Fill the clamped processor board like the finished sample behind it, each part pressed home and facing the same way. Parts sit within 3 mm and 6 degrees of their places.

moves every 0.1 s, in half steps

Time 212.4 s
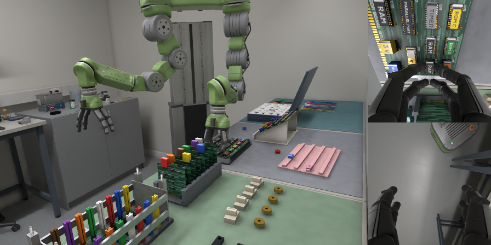C514 R401568515500600500592500462126t518426647i518574647m482574647r482426647e460526560 L528592495493599489584500445012t518514647i518486646m482491645r482509645e561545572

L500502503t500499500i500501500
Lt500501500i500499500m500499500r500501500
Lt500501500i500499500m500498500r500502500
Lt500502500i500498500m500497500r500503500
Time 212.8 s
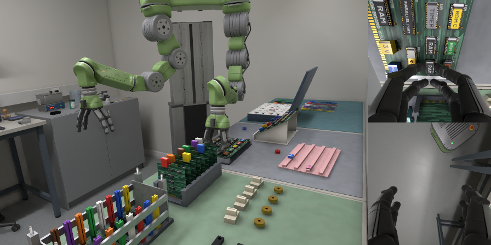C514 R401568515500600500592500462126t518426647i518574647m482574647r482426647e460526560 L528593495493599489584500445015t518515647i518484647m482490645r482510645e561545572

L501502501t500503500i500497500m500497500r500503500
Lt500503500i500497500m500497500r500503500
Lt500504500i500498500
L503498503i500498500
L503492503t500503500
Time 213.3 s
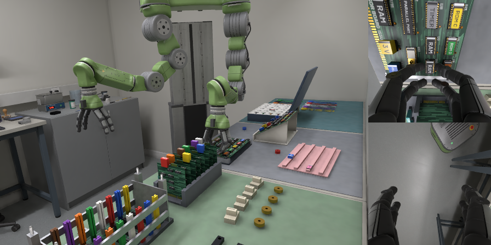C514 R401568515500600500592500462126t518426647i518574647m482574647r482426647e460526560 L528593495493599489584500445020t518518647i518483646m482487645r482513645e561545572

L501484501t500498500i500502500m500498502r500501501
L500480500t500495500i500504500m500501502r500498501
L500482500
L499488499t500495500i500504500m500504500r500497501
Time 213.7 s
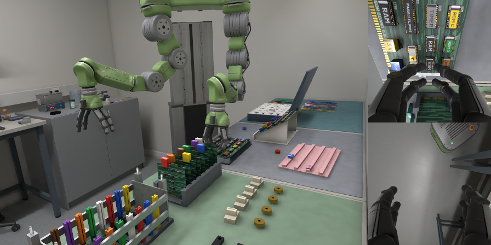C514 R401568515500600500592500462126t518426647i518574647m482574647r482426647e460526560 L528590494493599488584500445014t518515647i518485646m482487647r482512646e560545571

L497494497t500495500i500504500m500505500r500496500
L497500497t500495500i500504500m500505500r500496500
L499502499t500495500i500504500m500504500r500495500
L500506500t500495500i500505500m500505500r500496500
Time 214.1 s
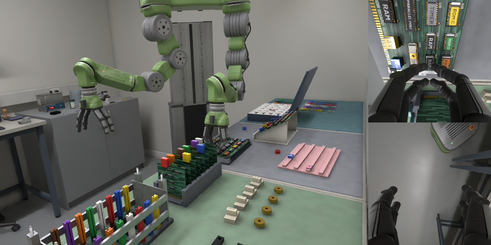C514 R401568515500600500592500462126t518426647i518574647m482574647r482426647e460526560 L527589493493599489584500445004t518509647i518489646m482492647r482508646e560545570

L501508501t500495500r500496500
L503512503i500505500
L503514506t500499499i500502499m500503499
L503520506t500495497i500506497m500508496r500493496
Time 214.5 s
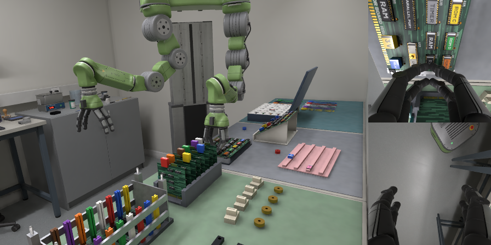C514 R401568515500600500592500462126t518426647i518574647m482574647r482426647e460526560 L527590493493599488584500445000t518507647i518492646m482493647r482507647e560545570

L504526507r500492496
L507532507
L506536508
hold
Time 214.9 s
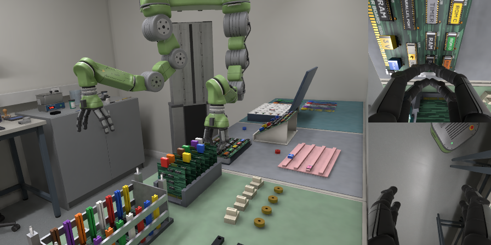C514 R401568516500600500592500462126t518426647i518574647m482574647r482426647e460526560 L527591493493599488584499445000t518507646i518493644m482494647r482506647e560545570

hold
L506534508
hold
L506530508i500506500m500508497r500492497
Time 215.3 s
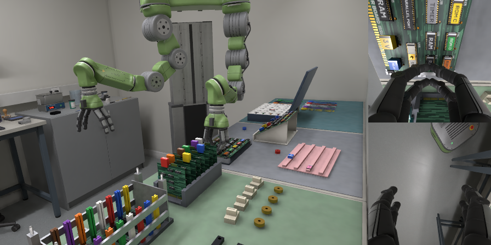C514 R401568516500600500592500462126t518426647i518574647m482574647r482426647e460526560 L527591493493599488584499445000t518507646i518493644m482494647r482506647e560545570

L506516508t500494498m500509496r500491496
L508496508
L531468503t501498499i500501501m500503498r500497498
L558446493t501507500i500492501m500493499r500507499
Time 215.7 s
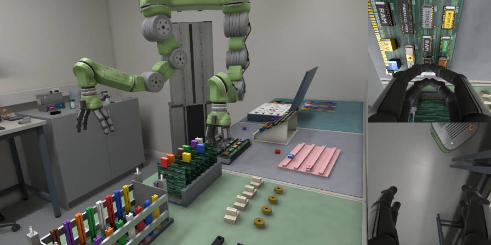C514 R401568515500600501592500462126t518426647i518574647m482574647r482426647e460526560 L531587493493599489584500445000t518507646i518494645m482494647r482506646e560545571

L588454486497502503500t500513500i500487501m500487500r500513500
L609478481497504503500t500512500i500487501m500487500r500513500
L620492476497504503500
L619498474497504500500
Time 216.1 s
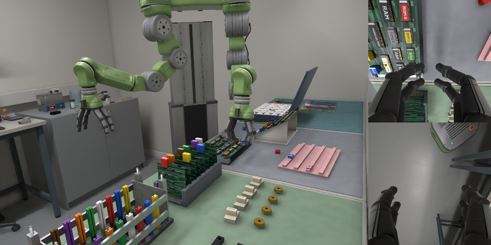C514 R401568515500600500592500462126t518426647i518574647m482574647r482426647e460526560 L553583489490599487582501443022t518520646i518481646m482481646r482519646e565544570

L620500473497504500500
L620500476496504501500
L622498477496504501500
L619500477497504500500
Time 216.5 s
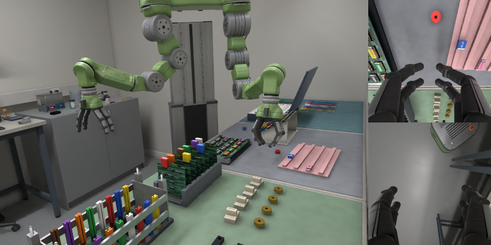C514 R401568515500600500592500462126t518426647i518574647m482574647r482426647e460526560 L578583483488598485580501440024t519520646i518480646m482480646r482520646e571543566

L610508477497504500500
L596520480497504500500
L562530489497502500500
L530532496
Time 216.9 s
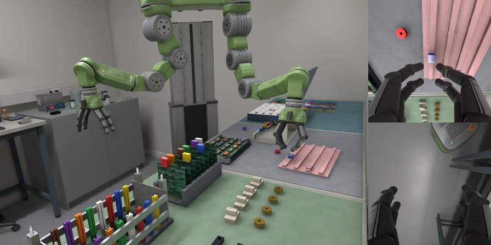C514 R401568515500600500592500462126t518426647i518574647m482574647r482426647e460526560 L595588479487598485579501438024t519520646i518480646m482480646r482520646e578541561

L510520501
L500506503499500499500
hold
hold
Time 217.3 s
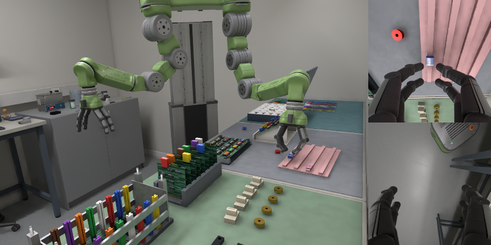C514 R401568515500600500592500462126t518426647i518574647m482574647r482426647e460526560 L595590479487598484579500438024t519520646i518480646m482480646r482520646e578541561

hold
hold
L501498501
hold
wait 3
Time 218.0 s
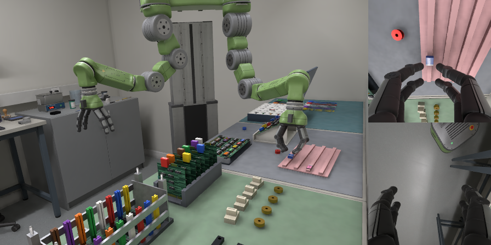C514 R401568515500600500592500462126t518426647i518574647m482574647r482426647e460526560 L595589479487598484579500438024t519520646i518480646m482480646r482520646e578541561

hold
hold
L499514501
L499528501
L499528501497498500500
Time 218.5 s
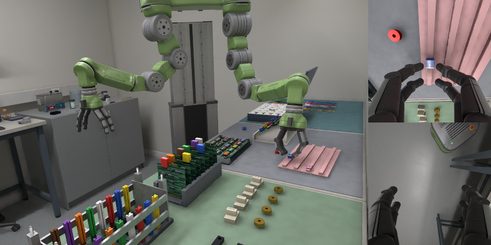C514 R401568515500600500592500462126t518426647i518574647m482574647r482426647e460526560 L595593479487598484579500439024t519520646i518480646m482480646r482520646e578542561

L500518500497498500500
L500512503
L500508503t500498500i500502500m500502500r500498500
Lt500496500i500504500m500504500r500496500
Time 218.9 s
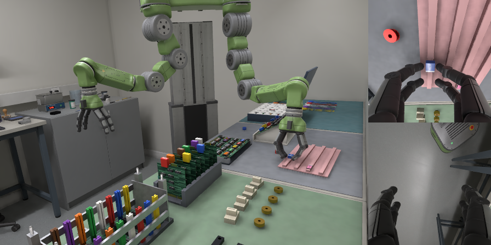C514 R401568515500600500592500462126t518426647i518574647m482574647r482426647e460526560 L595596479487598483579500439023t519520646i518480646m482480646r482520646e577542562

L501500501i500504500
Lt500496500i500504500m500504500r500496500
Lt500499499i500503499m500503499
Lt500495498i500508497m500507497r500493497
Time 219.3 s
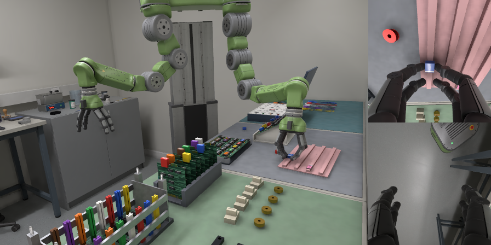C514 R401568515500600500592500462126t518426647i518574647m482574647r482426647e460526560 L595596479487598483579500439016t519516646i518484647m482485646r482515646e578542562

Li500508497
L501488501m500505499
L500474503r500498500
L496458507500504500500
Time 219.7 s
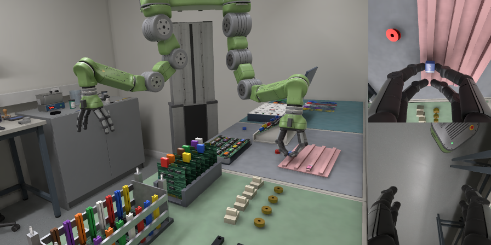C514 R401568515500600500592500462126t518426647i518574647m482574647r482426647e460526560 L595593479488598483579499439014t519515646i518485646m482491644r482510644e578542562

L486450517500510497500t500495499
L468454538500526494500
L448468561501544490500
L436484575501566487500
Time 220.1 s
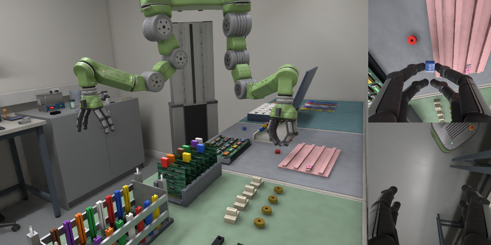C514 R401568515500600500592500462126t518426647i518574647m482574647r482426647e460526560 L587584488489598486563495422014t519515646i518485646m482491644r482509644e574542567

L431496581503582483500
L434502584503594483500
L435504585504600484500
L438504585506602486500
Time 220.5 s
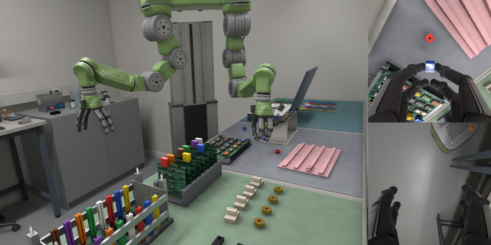C514 R401568515500600500592500462126t518426647i518574647m482574647r482426647e460526560 L573584505495600493499493400014t519515646i518485646m482491644r482509644e569543582

L441504585507602487500
Re500498500 L445500584510602490500e497496557
L448500584511602491500
L451500581513602496500
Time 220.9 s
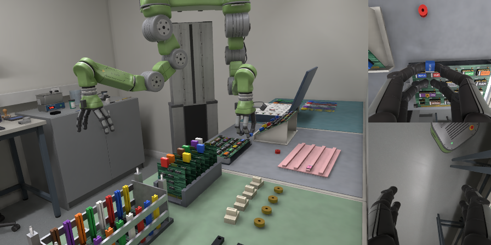C514 R401568515500600500592500462126t518426647i518574647m482574647r482426647e460525560 L562585523501600501432501427014t519515646i518485646m482491644r482509644e568541595

L452500579514602497500
L452500576516602499500
L453500575517602500500
L456498569518600504500
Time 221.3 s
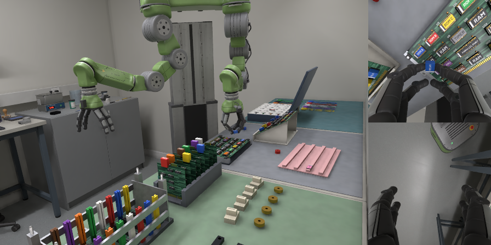C514 R401568515500600500592500462126t518426647i518574647m482574647r482426647e460525560 L552584539507599510401507493014t519515646i518485646m482491644r482509644e572536604

L458500565518596504500
L462504555517584506500
L468510544516568507500
L480514528511546506500
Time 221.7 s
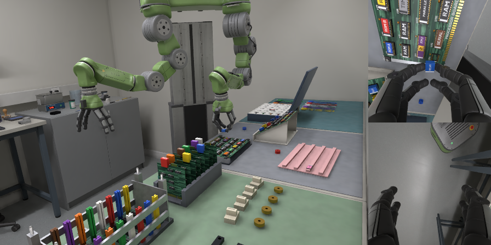C514 R401568515500600500592500462126t518426647i518574647m482574647r482426647e460525560 L544586550511598516413502548014t519515646i518485646m482491644r482509644e577531605

L490516516508528503500
L497510506504512501500
hold
hold
hold
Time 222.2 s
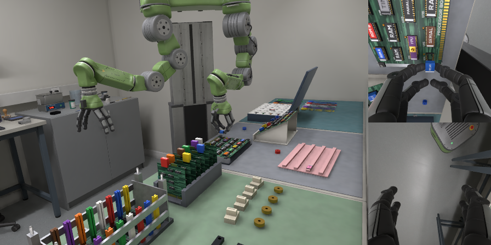C514 R401568515500600500592500462126t518426647i518574647m482574647r482426647e460525560 L543587551512598518417500556014t519515646i518485646m482491644r482509644e577531605

hold
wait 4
L497504497
L496508493t500494498m500501500r500499500
L496512493
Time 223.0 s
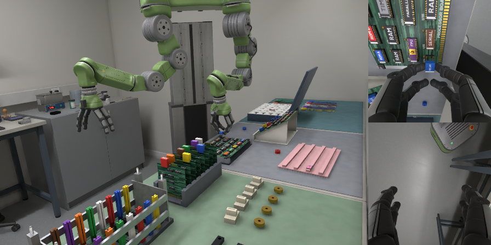C514 R401568515500600500592500462126t518426647i518574647m482574647r482426647e460525560 L543588550512598518417500556014t519515646i518485646m482491644r482509644e577532604

L497512494
L499512499
L500510500
L501508501499500501500
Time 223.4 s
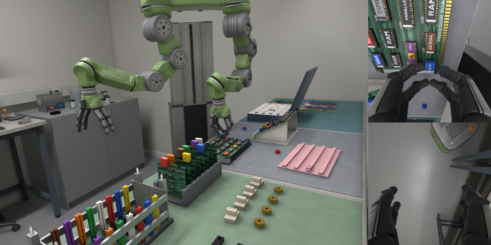C514 R401568515500600500592500462126t518426647i518574647m482574647r482426647e460525560 L542591549512598518417500556014t519515646i518485646m482492644r482508644e576533603

L501506501t500496499i500505499
L501504501t500499500i500502500
Lt500501500i500499500m500499500r500501500
Lt500501500m500498500r500502500
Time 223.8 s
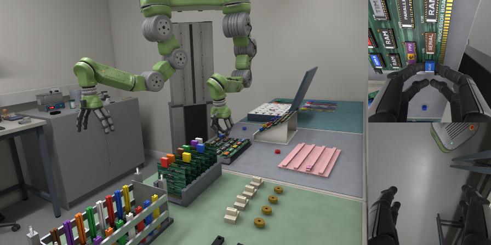C514 R401568515500600500592500462126t518426647i518574647m482574647r482426647e460525560 L542592549511598517417500555016t518516647i518484647m482492644r482509644e576534603

L501500501t500502499i500498499m500497500r500503500
Lt500502499i500498499m500497500r500503500
Lt500503500i500497500m500497500r500503500
Li500498500m500494501r500505501
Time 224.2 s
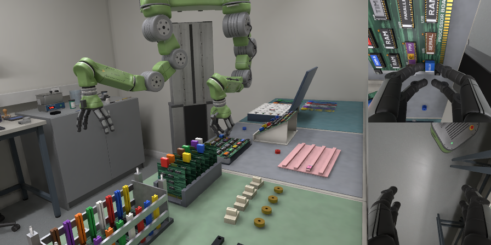C514 R401568515500600500592500462126t518426647i518574647m482574647r482426647e460525560 L542592549511598517417500555021t518519646i518481646m482488644r482512644e576534603

L501490501i500499501m500493502r500506502
L501480501t500498500i500501500m500498502r500502502
L501476501t500496501i500504501m500501502r500499502
L500478503t500496500m500503501r500497501
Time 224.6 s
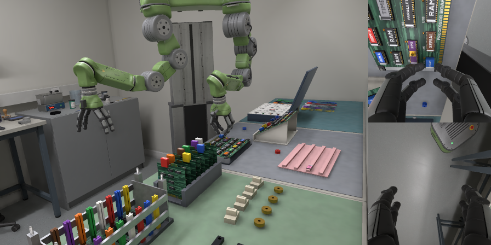C514 R401568515500600500592500462126t518426647i518574647m482574647r482426647e460525560 L542588549511598517417500555018t518517647i518483647m482485647r482515646e576532603

L500486503t500495500i500504500m500505500r500496500
L503494503t500494500i500506500m500505500r500495500
L503500503i500506500m500505500r500495500
L503504503t500495500i500505500m500505500r500495500
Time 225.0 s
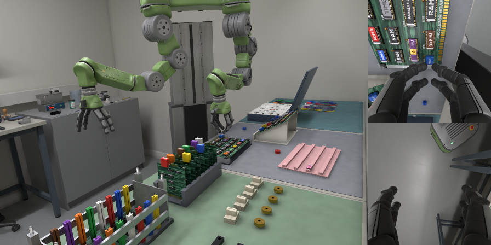C514 R401568515500600500592500462126t518426647i518574647m482574647r482426647e460525560 L542587549511598517417500555007t518511647i518488647m482490647r482511647e576531604

L501508501t500495500i500506500m500505500r500495500
L501510501t500495500i500506500m500505500r500495500
L501510501t500496500i500506500r500496500
L503514503t500497499i500504498m500505498r500495498
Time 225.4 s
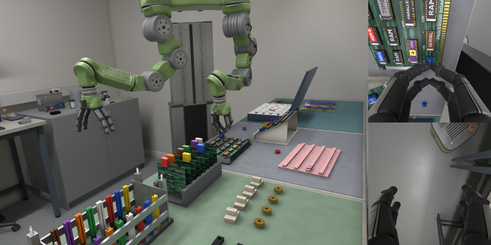C514 R401568515500600500592500462126t518426647i518574647m482574647r482426647e460525560 L542588549511598517417500555000t518507648i518495646m482493648r482507647e577532604

L503518506t500494496i500506496m500509495r500491495
L504522507t500492496i500507497m500511495r500489495
L506524506t500492497r500490496
L507528507
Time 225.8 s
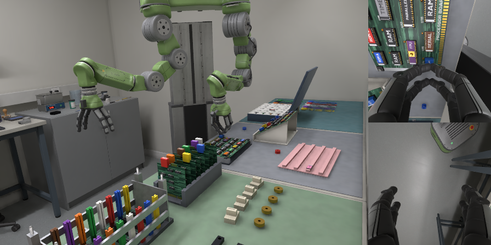C514 R401568516500600500592500462126t518426647i518574647m482574647r482426647e460525560 L542589550510598516417500555000t518506646i518496644m482494647r482506647e577533604

hold
hold
hold
L508506506
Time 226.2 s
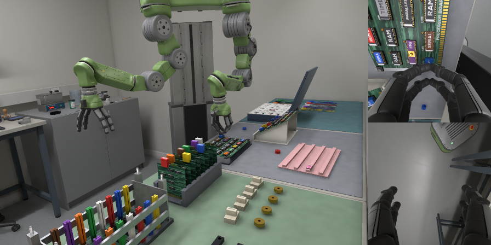C514 R401568516500600500592500462126t518426647i518574647m482574647r482426647e460525560 L542589550510598515417500555000t518506646i518496644m482494647r482506647e577533605

L513486501
L530468482t500499499i500501500m500503498r500497498
L547460459t500509499i500489501m500491499r500509499
L545480460t500517500i500482501m500482500r500518500e477472486
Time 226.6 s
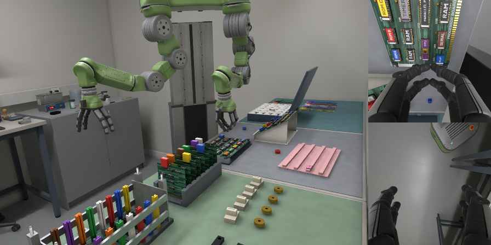C514 R401568515500600500592500462126t518426647i518574647m482574647r482426647e460525560 L549583544511598517417499555004t518511646i518491646m482491646r482509646e575529604

L534502472t500516500i500482501m500483500e484484490
L518508484e493494493
Le499500499
Lr500502500
